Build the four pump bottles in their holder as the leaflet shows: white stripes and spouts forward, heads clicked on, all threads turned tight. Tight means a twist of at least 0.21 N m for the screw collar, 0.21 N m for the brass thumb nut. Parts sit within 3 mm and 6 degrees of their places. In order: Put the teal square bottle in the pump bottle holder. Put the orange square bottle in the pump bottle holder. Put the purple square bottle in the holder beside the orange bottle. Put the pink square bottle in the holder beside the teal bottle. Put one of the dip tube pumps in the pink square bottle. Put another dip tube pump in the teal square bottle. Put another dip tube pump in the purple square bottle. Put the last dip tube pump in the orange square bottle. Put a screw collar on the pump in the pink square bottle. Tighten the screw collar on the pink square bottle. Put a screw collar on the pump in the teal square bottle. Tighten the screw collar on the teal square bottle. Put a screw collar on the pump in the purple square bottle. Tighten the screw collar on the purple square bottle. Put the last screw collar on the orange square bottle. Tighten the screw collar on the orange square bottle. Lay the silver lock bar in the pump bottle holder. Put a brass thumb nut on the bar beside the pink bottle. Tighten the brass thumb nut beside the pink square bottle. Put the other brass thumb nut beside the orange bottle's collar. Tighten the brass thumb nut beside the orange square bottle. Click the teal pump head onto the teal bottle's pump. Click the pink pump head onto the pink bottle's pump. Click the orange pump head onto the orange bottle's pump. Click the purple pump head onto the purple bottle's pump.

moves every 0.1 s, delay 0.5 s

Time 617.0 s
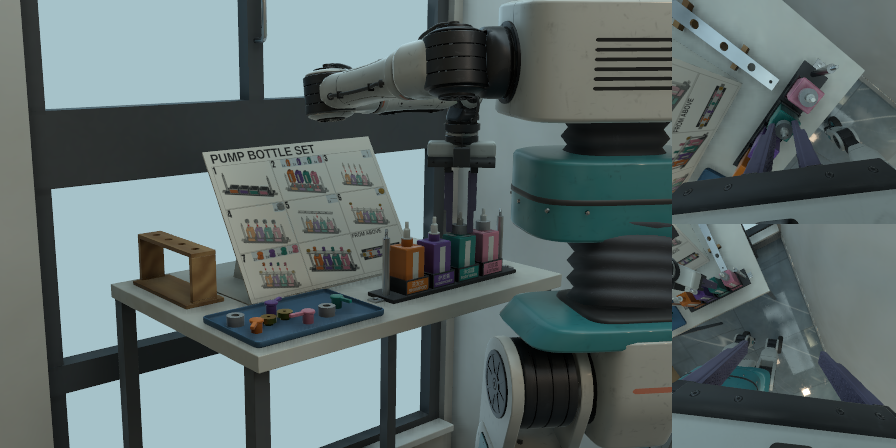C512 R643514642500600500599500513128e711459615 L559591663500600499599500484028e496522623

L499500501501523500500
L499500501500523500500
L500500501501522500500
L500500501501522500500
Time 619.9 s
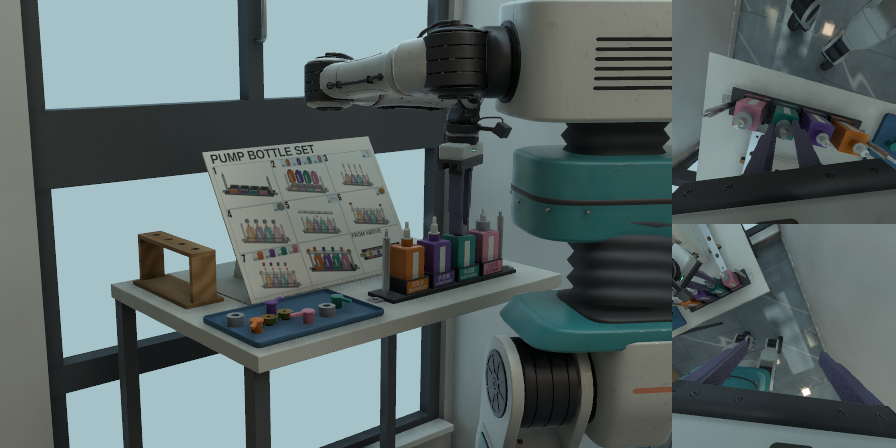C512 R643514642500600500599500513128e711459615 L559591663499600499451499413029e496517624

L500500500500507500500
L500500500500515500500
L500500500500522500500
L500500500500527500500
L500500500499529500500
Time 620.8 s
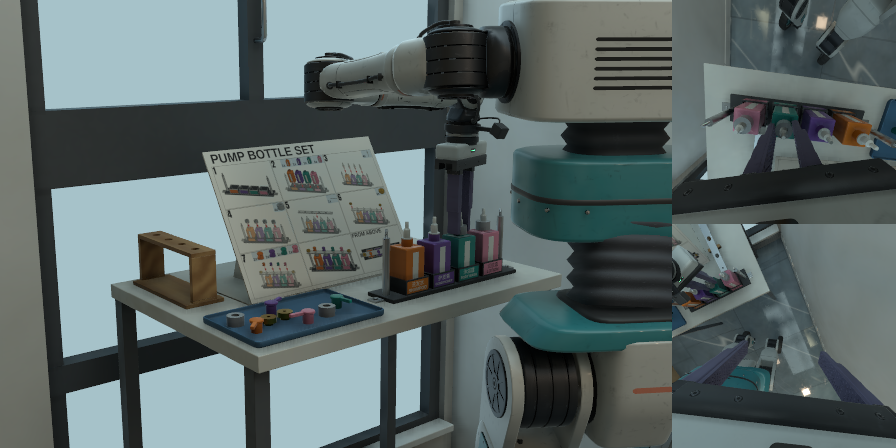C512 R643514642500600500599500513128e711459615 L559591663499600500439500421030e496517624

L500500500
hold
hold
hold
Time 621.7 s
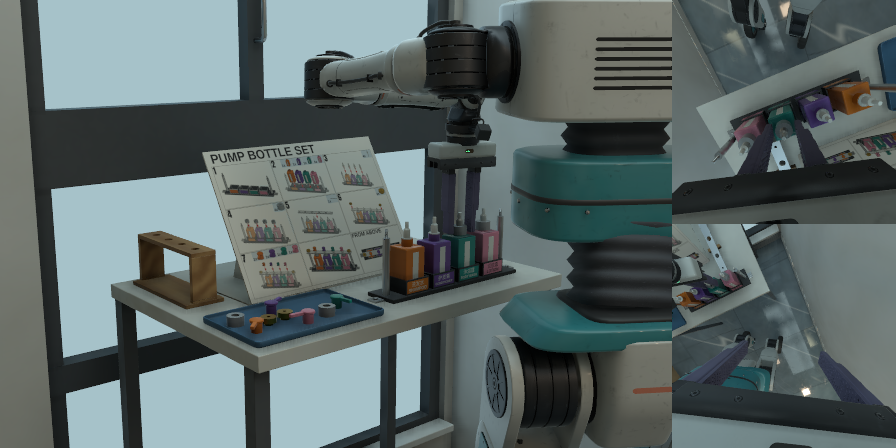C512 R643514642500600500599500513128e711459615 L559591663499600500411499455039e496516624

L469476472500475500500
L461493466500470500500
L458506462499467500500e463498456
L457513461499465499500
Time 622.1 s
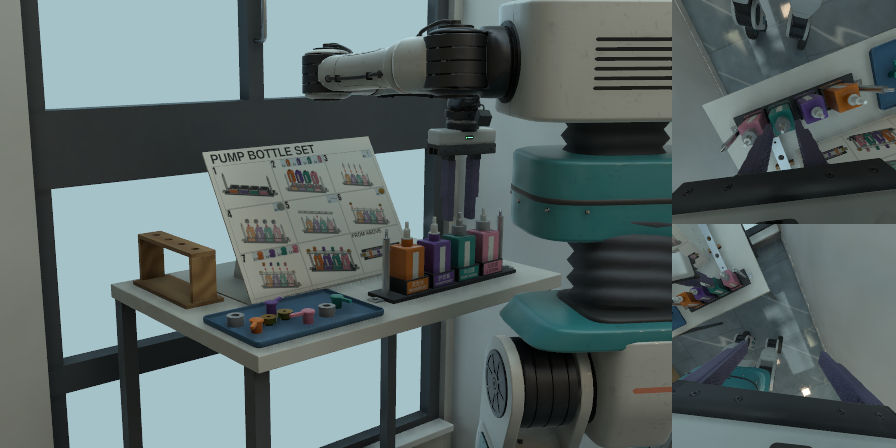C512 R643514643500600500599500513128e711459615 L558582662499600500412499453039e495512623

L458514461499465500500
L458514461499466500500
L458514462499466500500
L457514462499466500500
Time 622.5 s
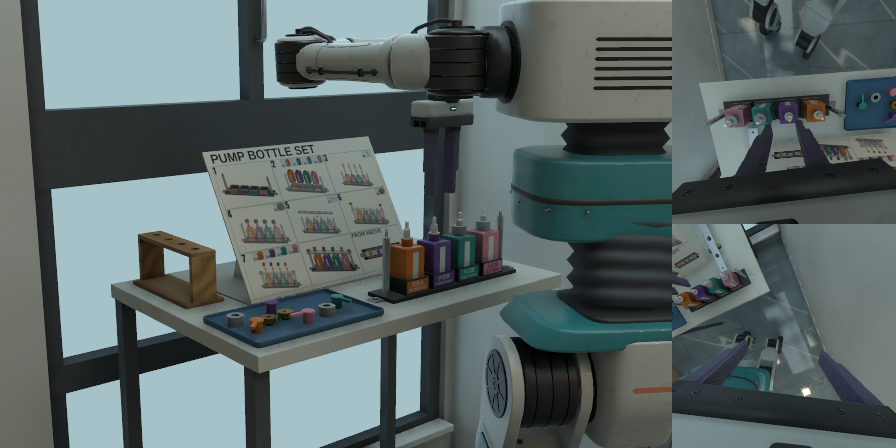C512 R643514642500600500599500513128e711459615 L546571652499600501432500426042e483507612

L458515462499467500500
L459516462499467501500
L460518465500468501500
L465525469500473500500
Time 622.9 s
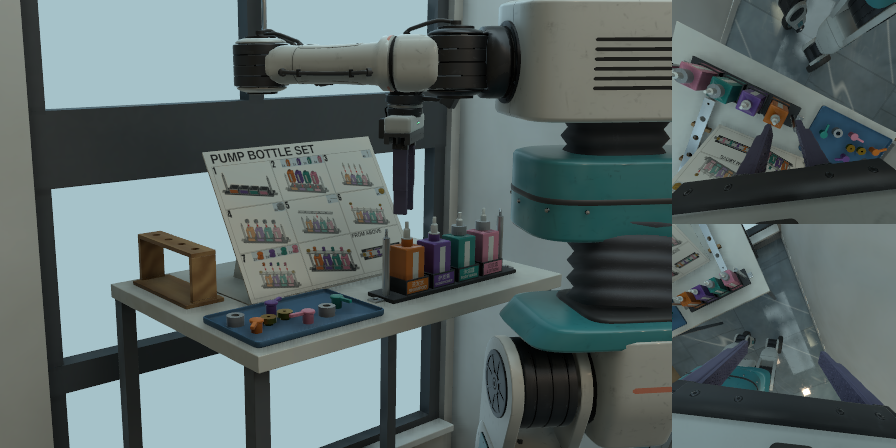C512 R643514642500600500599500513128e711459615 L527576634500600500479500402042e469508587

L472532474500478500500
L481536483500484501500
L488537490500491501500
L494530495500496500500
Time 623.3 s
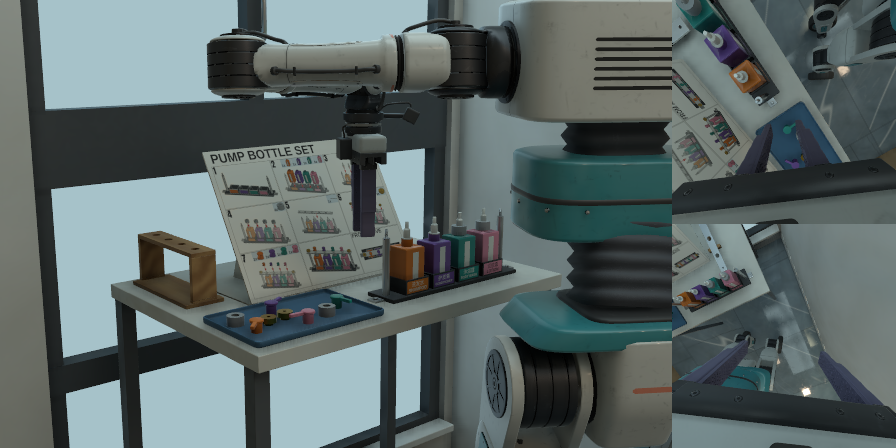C512 R643514642500600500599500513128e711459615 L509583618500600500530499405042e465508557

L498519498
L500509500
hold
hold
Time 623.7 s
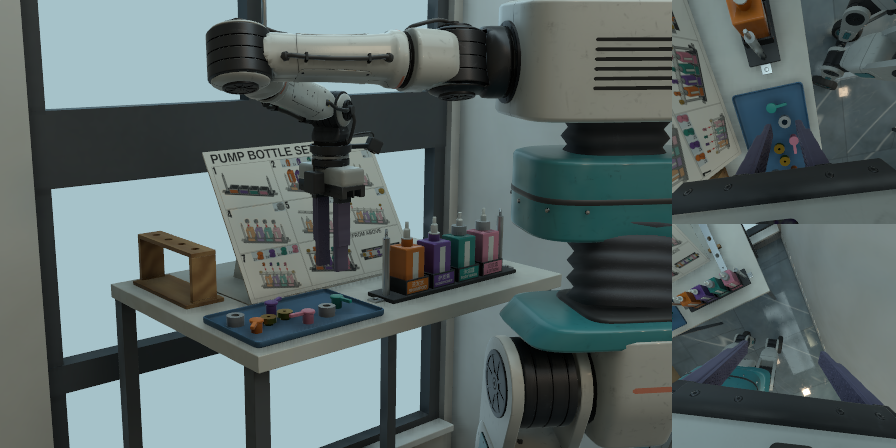C512 R643514642500600500599500513128e711459615 L497596606500600500561500421042e468504541

hold
L500505500
L500511500
L500514501
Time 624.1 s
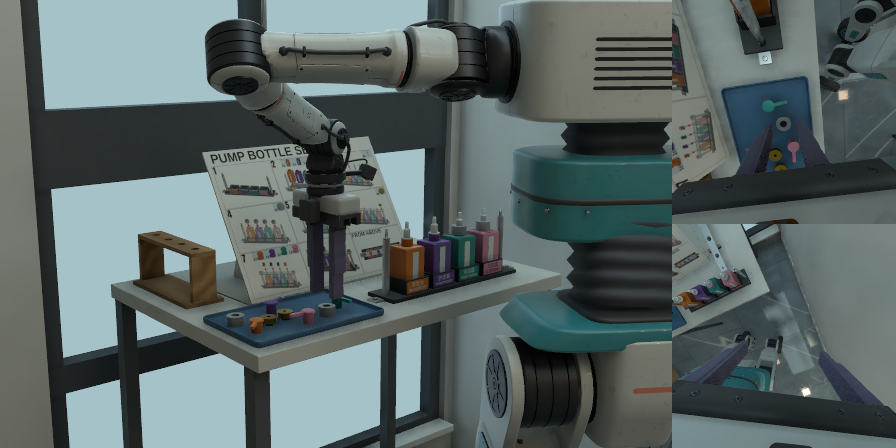C512 R643514642500600500599500513128e711459615 L495606605501600500564500423042e467505544

L500514500
L500512500
L500509500500500501500
hold
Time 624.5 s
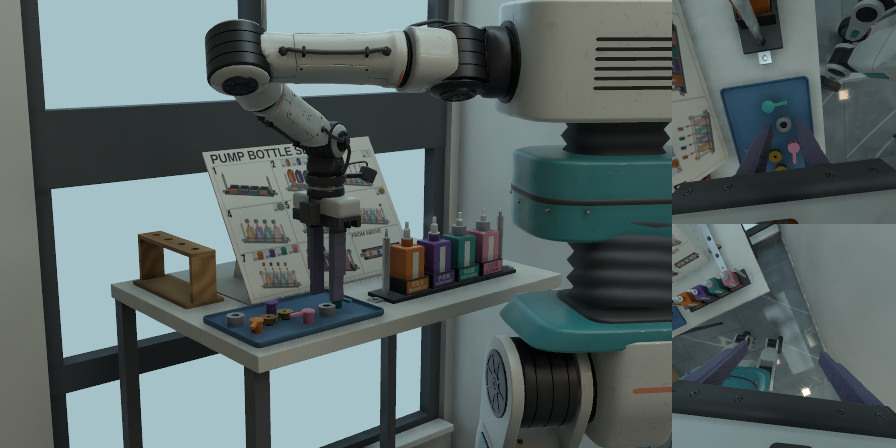C512 R643514642500600500599500513128e711459615 L495607605500600500564500423042e467505544

L500501500
hold
L500500500500500500460
L500500500500500500460
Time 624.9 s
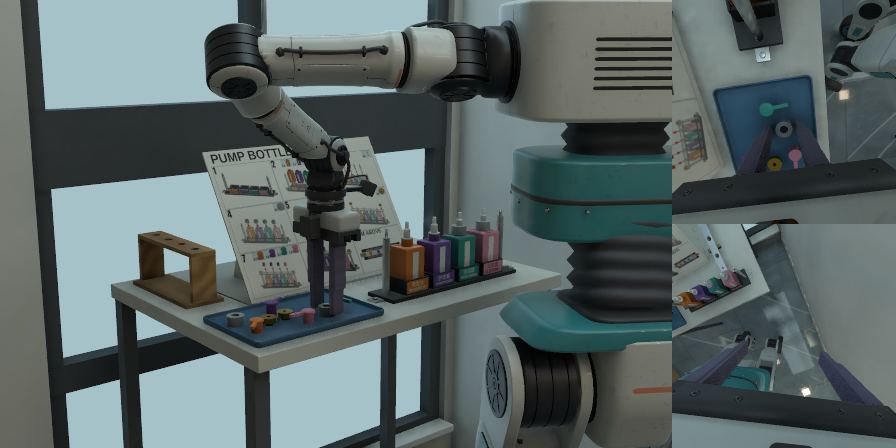C512 R643514642500600500599500513128e711459615 L495613605500600500564500423042e466506547

L500500500500500500460
hold
L500500500500500500461
hold
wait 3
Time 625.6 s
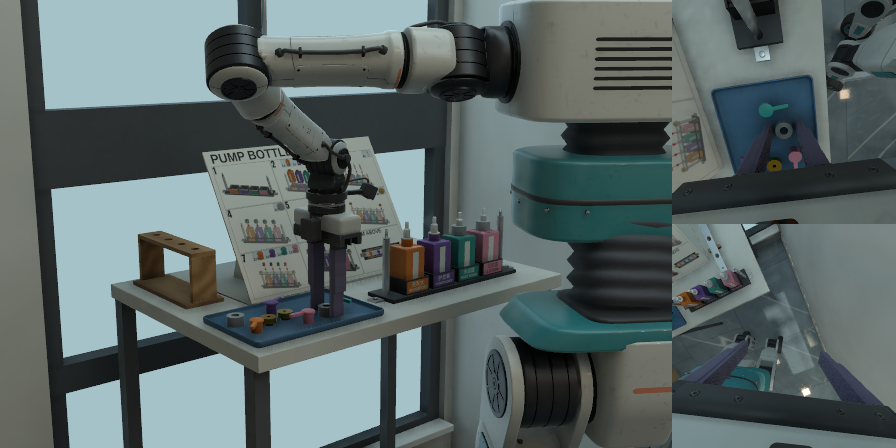C512 R643514642500600500599500513128e711459615 L495614605500600500564500423042e466507548

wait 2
L500488500
L500475500e502497486
L501459502500498500500e504497478
L504448504500494500500
L513445510499484500500
L521450517499472500500
L529465524499462500500
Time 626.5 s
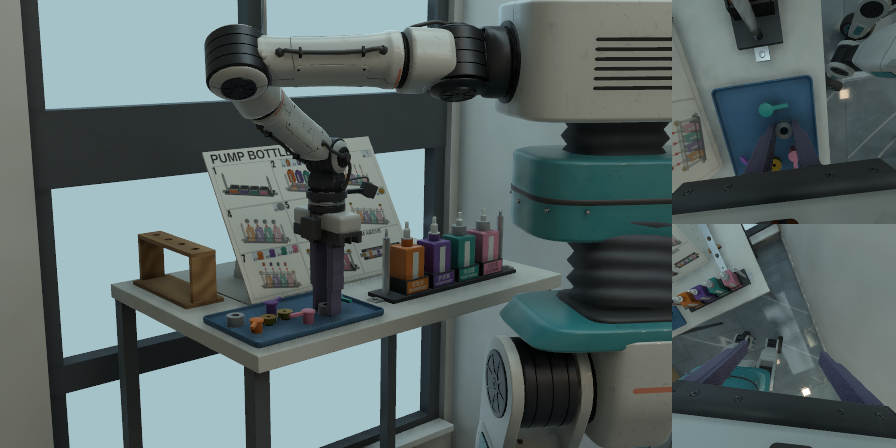C512 R643514643500600500599500513128e711459615 L495612605500600500564500423029e466506547

L534480529499456499500
L536489531500452500500
L537492532500451500500
L539494532501450500500e505502561
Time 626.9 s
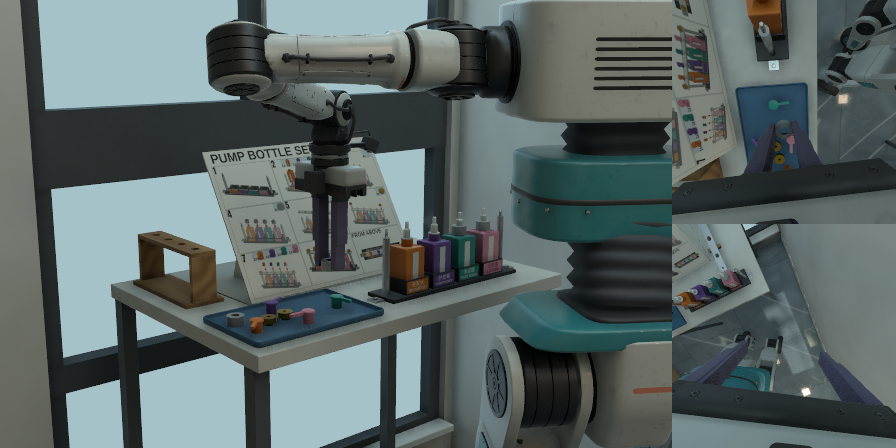C512 R643514642500600500599500513128e711459615 L498591607500600501573501431029e468505541

L539494533501448500500
L539493533501448500500
L539494532500448500500
L538494532500448500500
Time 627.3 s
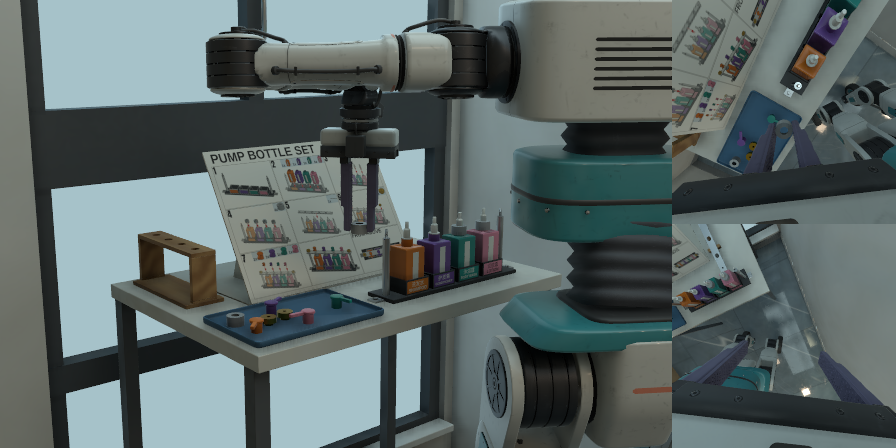C512 R643514642500600500599500513128e711459615 L511580619500600499599500488029e465508561

L539494533501448500500e526497547
L535495530501453500500
L529498525501460500500
L521504517501472500500
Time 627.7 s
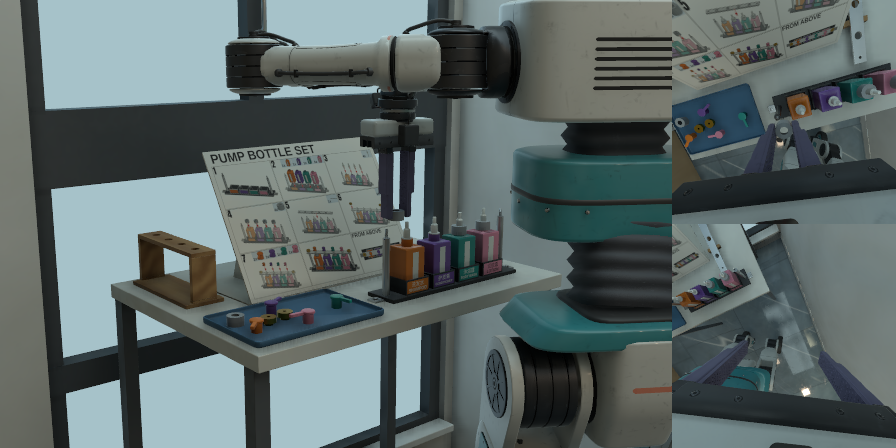C512 R643514642500600500599500513128e711459615 L528577634500600500579500561029e469509588

L512508510501483500500
L505507505501492499500
L502503501500497499500
L500501500
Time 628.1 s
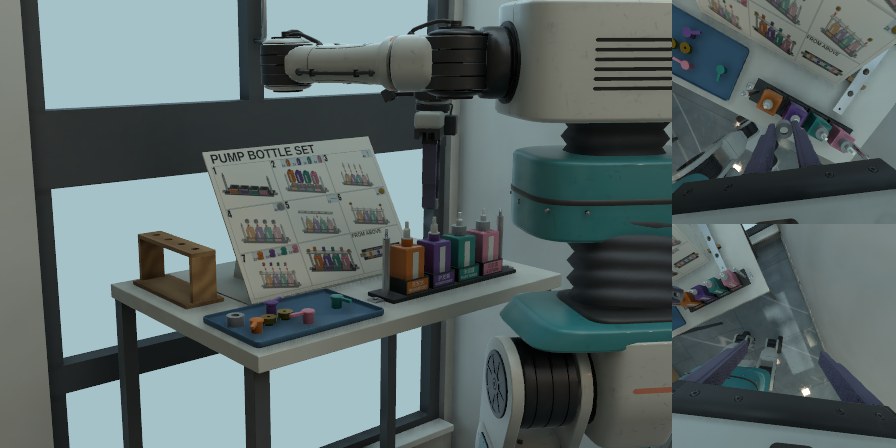C512 R643514642500600500599500513128e711459615 L545574648500600499516501599029e481508609

hold
hold
L496501499
L491503498
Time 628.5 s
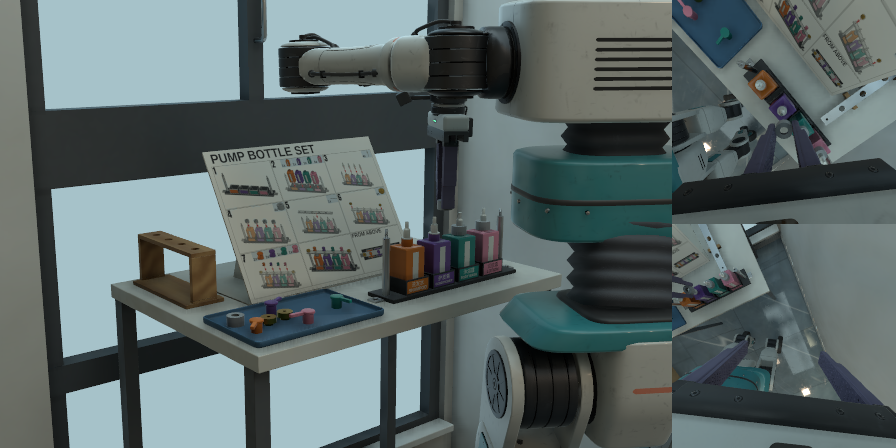C512 R643514642500600500599500513128e711459615 L551577653500600500486500599029e486510615

L489506497
L489509497
L493510498
L497511499
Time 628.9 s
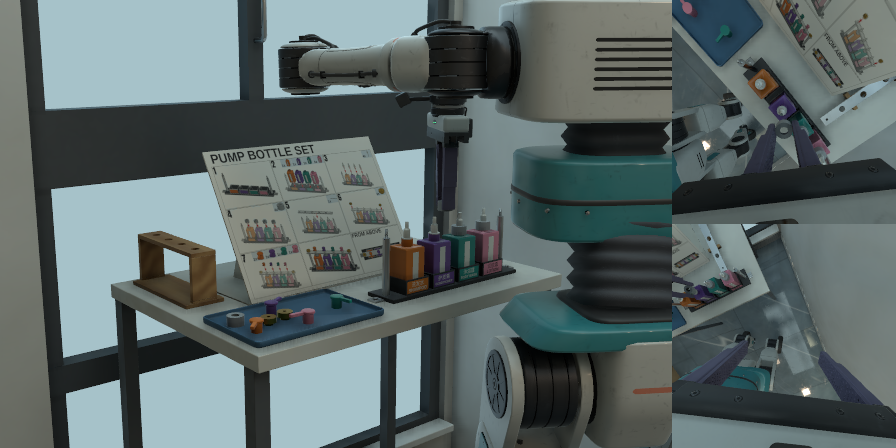C512 R643514642500600500599500513128e711459615 L551577653500600500485500599029e486510615

L499511500
L499510501
L500510500
L500509500
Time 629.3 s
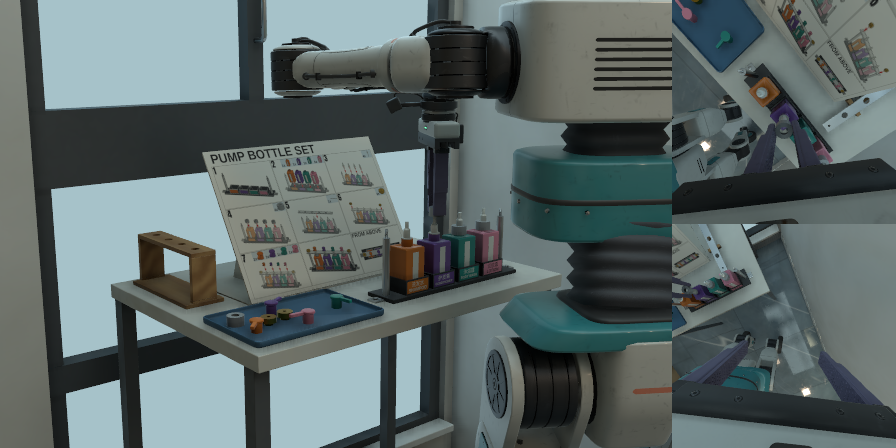C512 R643514642500600500599500513128e711459615 L546580652500600500485500599029e483511612

L500507500501509500500
L500505500501520500500
L500504500500528500500
L500504500500532500500e502497502
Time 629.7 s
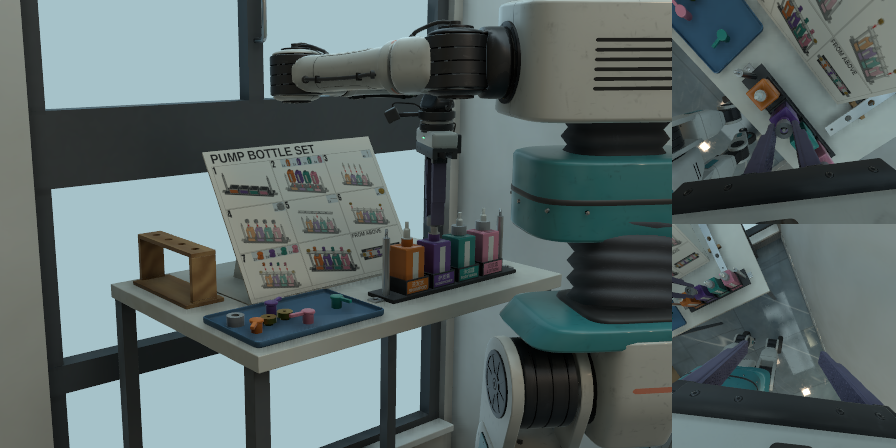C512 R643514642500600500599500513128e711459615 L546585652500600500485500599029e483513611

L500504500500533500500
L500505500500533500500
L500503500500524500500
L500500500500510500500
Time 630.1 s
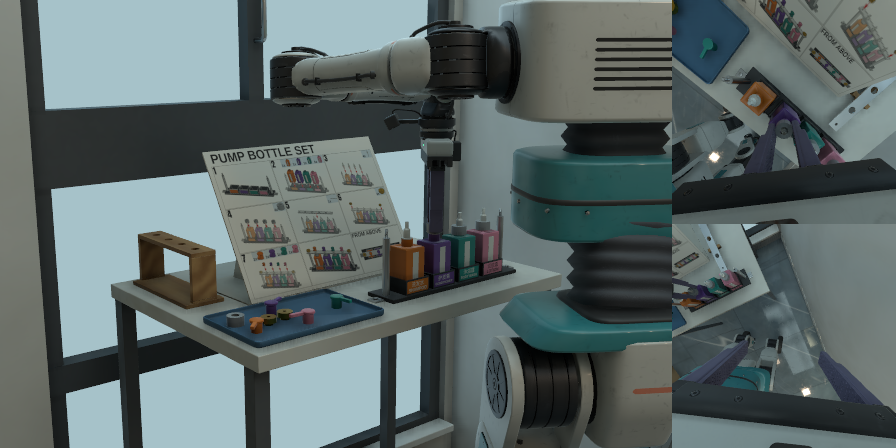C512 R643514642500600500599500513128e711459615 L546588652500600500505500600029e483515611

hold
hold
L500501500
L500502500500502500500
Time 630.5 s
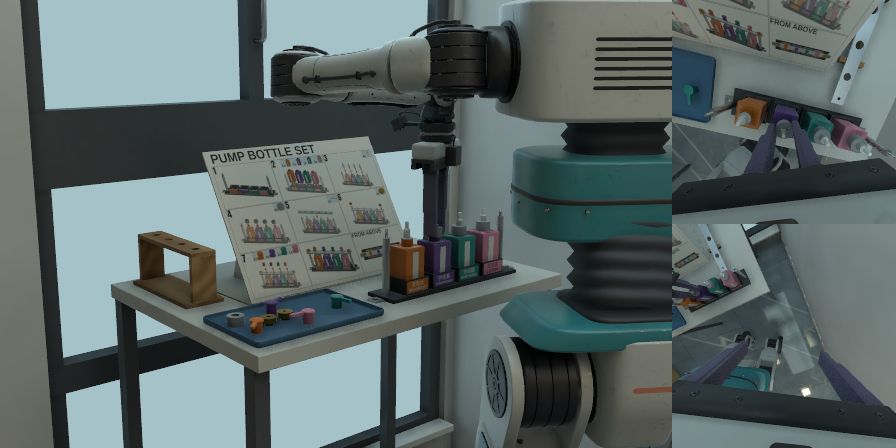C512 R643514642500600500599500513128e711459615 L546589652500600500551500586029e483514612

L500502500500512500500
L500502499500523500500
L500502499499537500500
L500502499499549500500
L500502499499553500500e500495501
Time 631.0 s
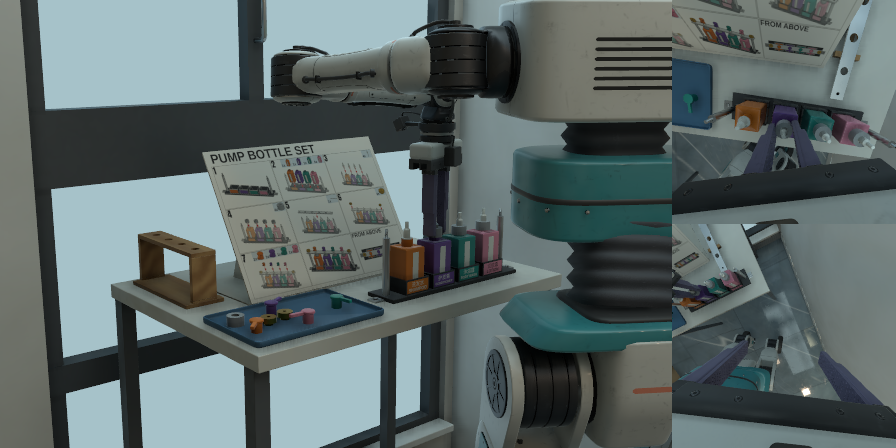C512 R643514642500600500599500513128e711459615 L546589652500600500555500584029e483514612

L500502499500554500500
L500502499500555499500
L500502499499555499500
L500502499499554500500
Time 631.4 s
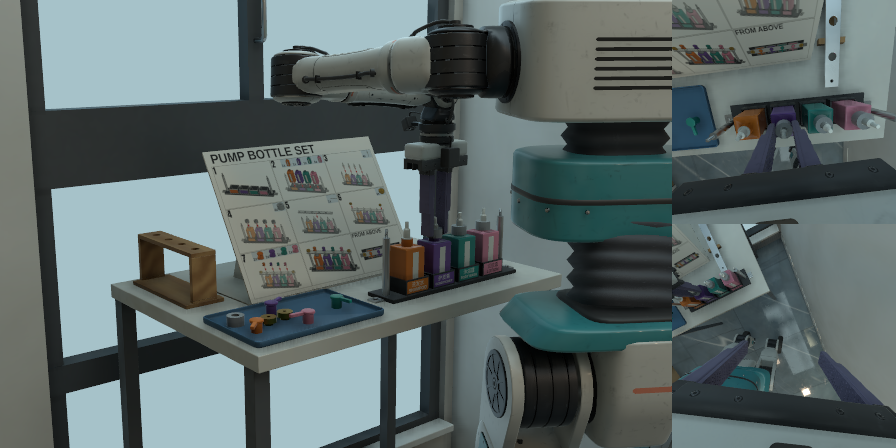C512 R643514642500600500599500513128e711459615 L546590652500600500580500560029e483514612

L500502499500554500500e501497501
L500502499500554499500
L500502499499554499500
L500502499499554500500
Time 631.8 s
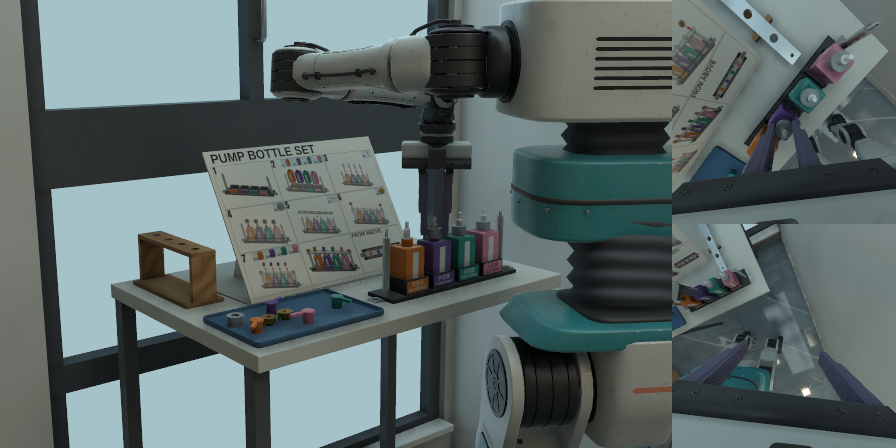C512 R643514642500600500599500513128e711459615 L546590652500600500599500483029e483513612

L501502499500555500500e500495501
L501502499500555500500
L500502499499554500500
L500502499499554499500
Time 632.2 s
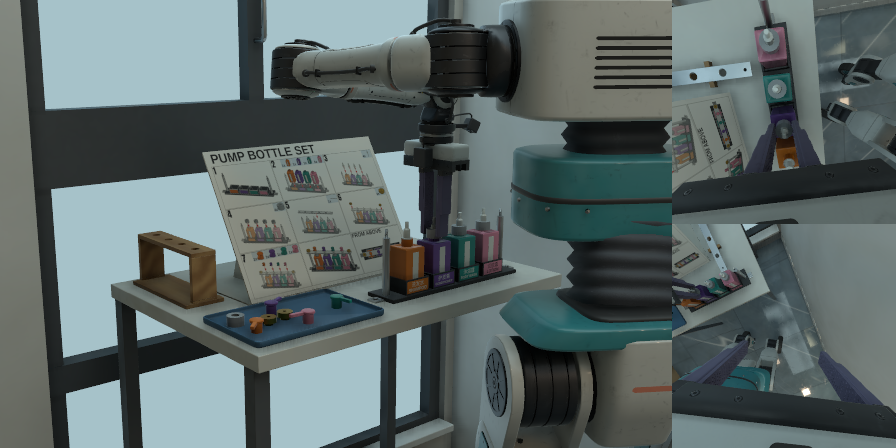C512 R643514642500600500599500513128e711459615 L546590652500600500556500417029e483511612

L500502499499554499500
L501502499499554500500
L501502499500555500500e502496502
L501502499500555500500
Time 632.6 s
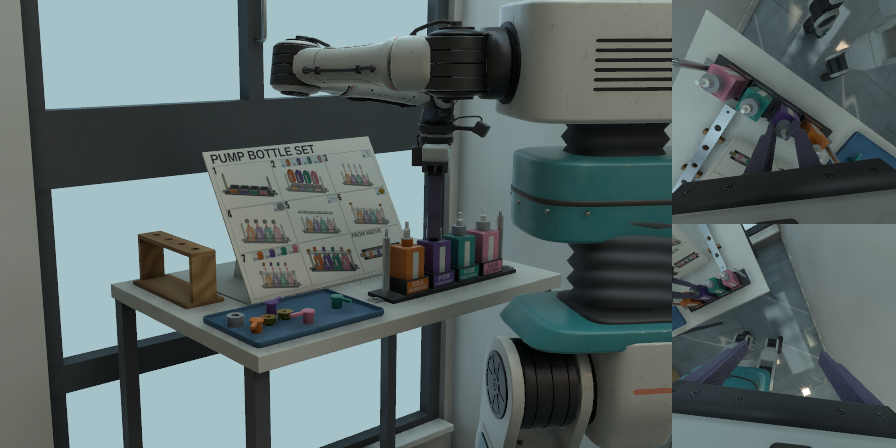C512 R643514642500600500599500513128e711460615 L546590652500600501477500403029e483510612

L501502499499554500500
L501502499499554500500
L500502499499552499500
L500502499500543499500
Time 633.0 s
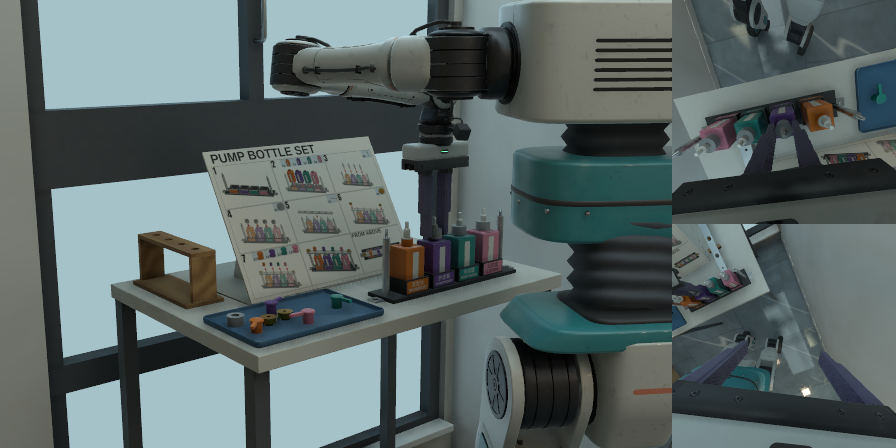C512 R643514642500600500599500513128e711460615 L546590652500600500413500450029e483510612

L501502499500531500510
L501501499499516500500
L501501499499505500500
hold
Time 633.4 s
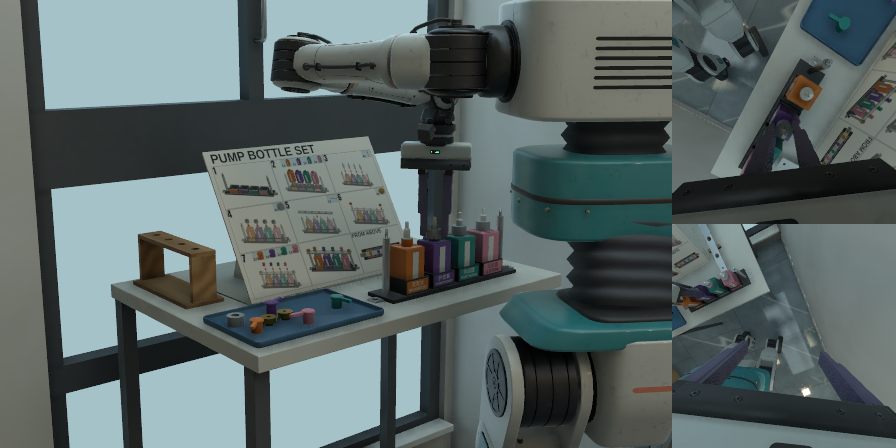C512 R643514642500600500599500513128e711459615 L546590652500600500405500530029e484509613

hold
hold
L500500500500498500500
L500500500500488500500e501497501
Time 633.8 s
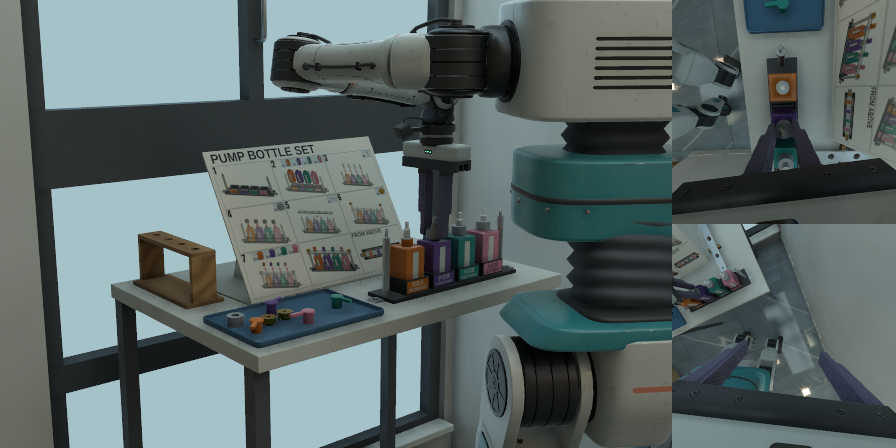C512 R643514642500600500599500513128e711459615 L546590652500600500429500570029e483509613

L500500500500475500500
L500500500500461500500
L499500500500450500500
L499500500500445500500
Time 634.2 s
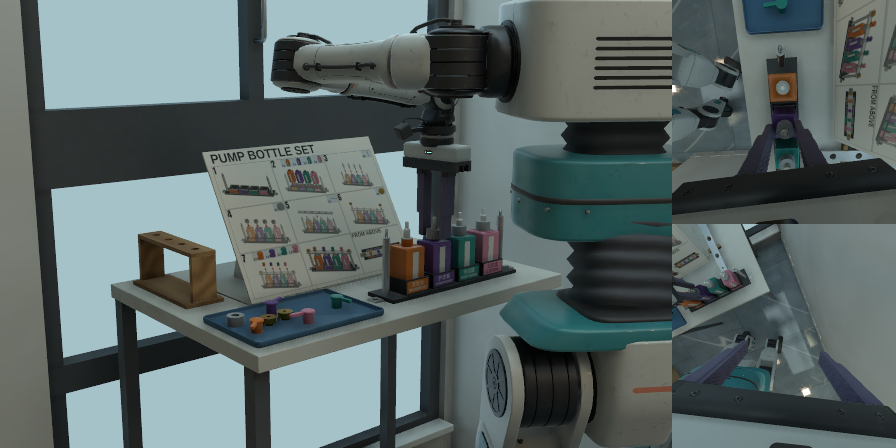C512 R643514642500600500599500513128e711459615 L546590652500600500430500571039e484509613

L500500500500443500500e500500500
L500500500500443500500
L500500500500444500500
L500500500500444501500
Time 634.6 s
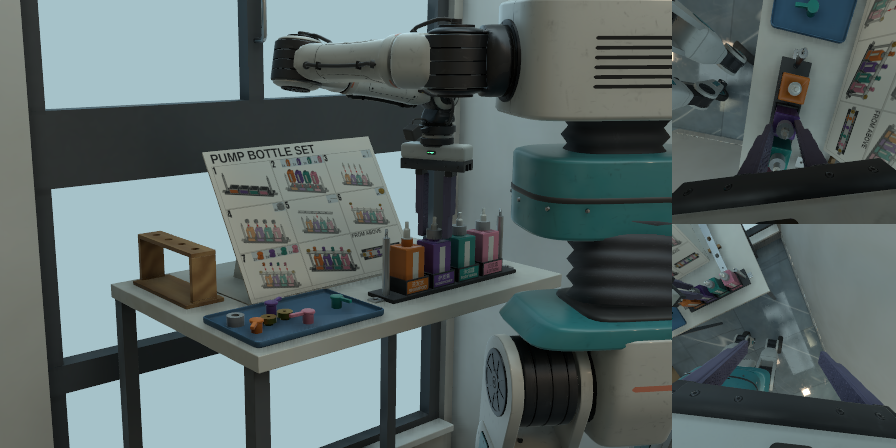C512 R643514642500600500599500513128e711459615 L546591652500600500409500541039e484508613

L500500500500443501500
L500500500500443500500e499501499
L500500500500444500500
L500500500500444500500
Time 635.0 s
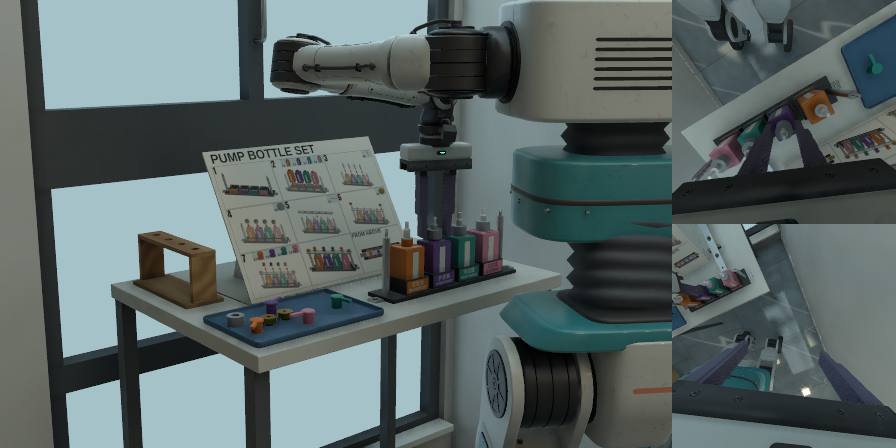C512 R643514642500600500599500513128e711459615 L546590652500600500409500459039e483509612

L500500500501443500500
L500500500501443500500
L500500500500444500500e500499500
L500500500500444500500
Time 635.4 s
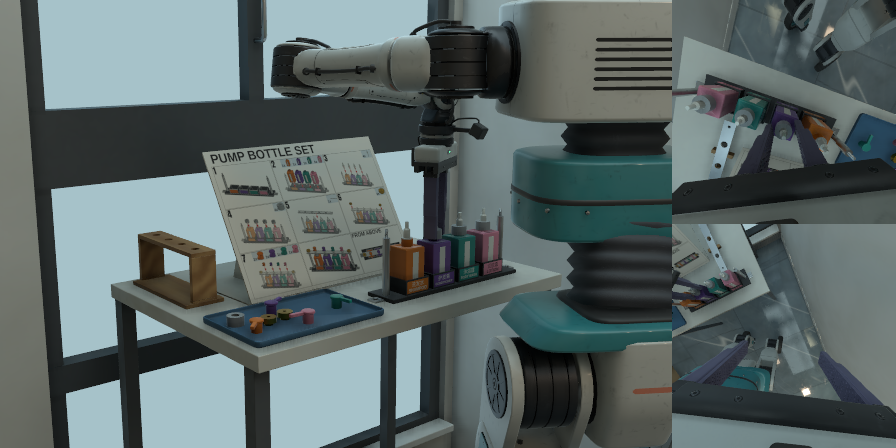C512 R643514642500600500599500513128e711460615 L546591652500600500472500404039e483511612

L500500501500444500500
L500501500500443500500
L500500500500443500500
L500500500500444501500
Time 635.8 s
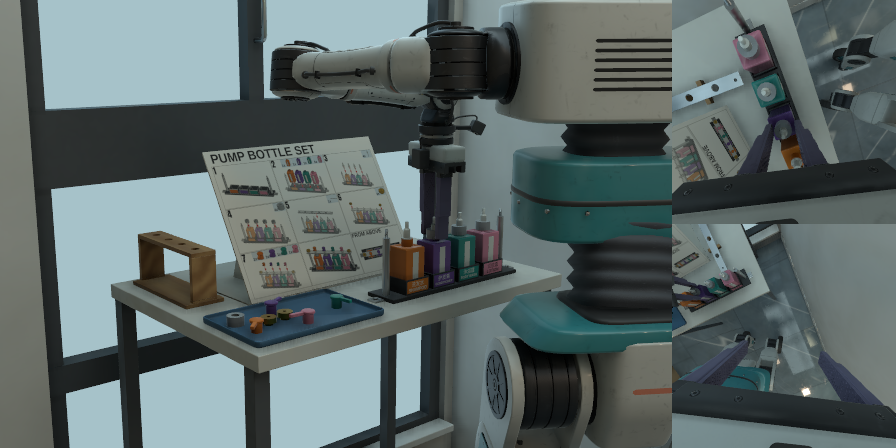C512 R643514642500600500599500513128e711460615 L546590652500600500554500416039e483512612

L500500500500444501500e501501501
L500500500500444500500
L500500500500444500500
L500501500500443500500
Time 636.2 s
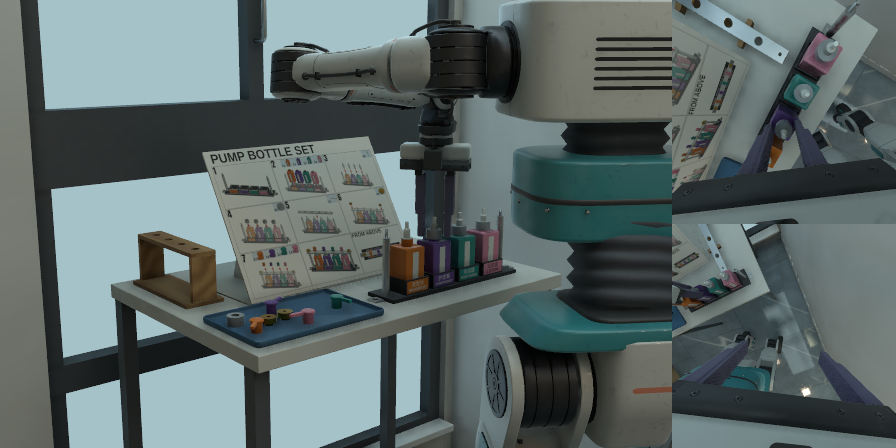C512 R643514642500600500599500513128e711459615 L546591652500600500599500486039e483513612

L500500500500445500500e500500500
L500500499500456500500
L500500500500468500461
L500500500500483500500
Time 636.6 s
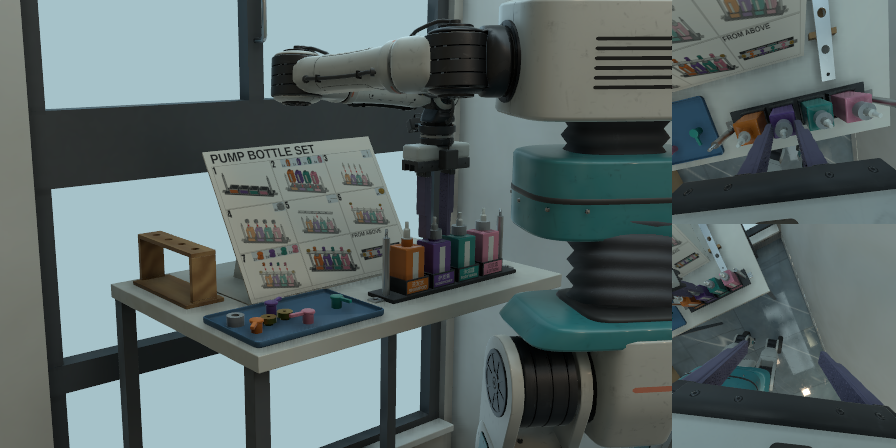C512 R643514642500600500599500513128e711459615 L546590652500600500575500566039e483514612

hold
hold
L500500500500500500500
hold
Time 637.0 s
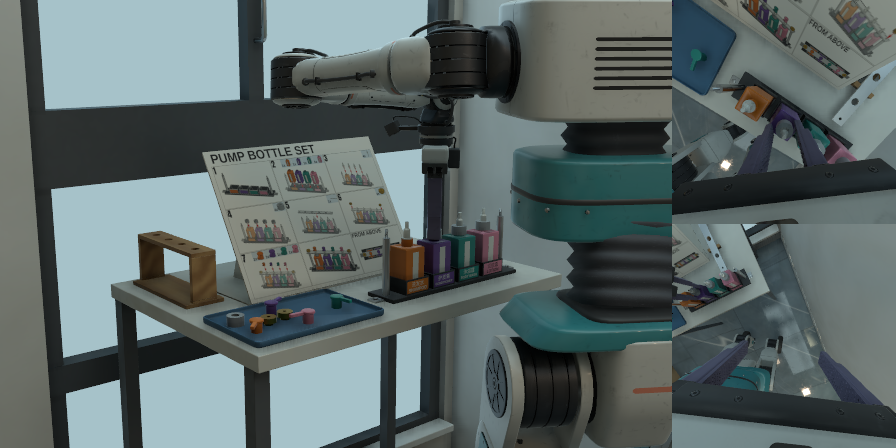C512 R643514642500600500599500513128e711459615 L546591652500600500507500600039e483515611

hold
L500500500500511500500
L500500500500525500500
L500500500500538500500
L500500500500548500500
L500500500500553500500
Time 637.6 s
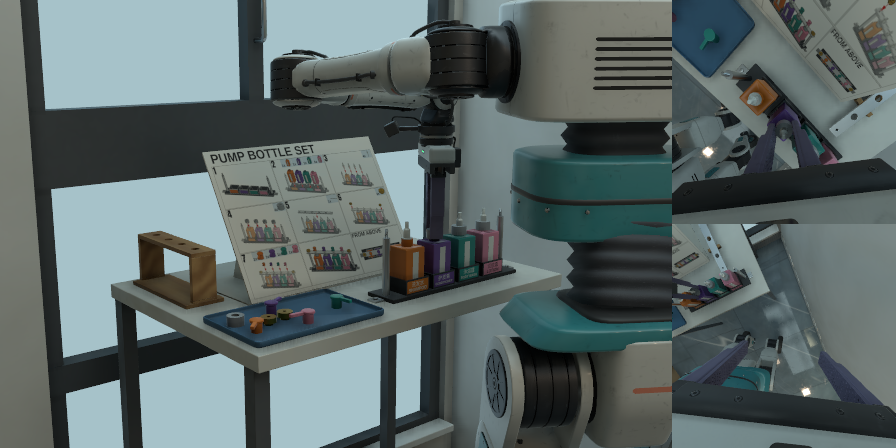C512 R643514642500600500599500513128e711459615 L546591652500600500492500600029e483516611

L501500500500554500500e501495502
L501500500500554500500
L501500500500553500500
L500500500500553499500
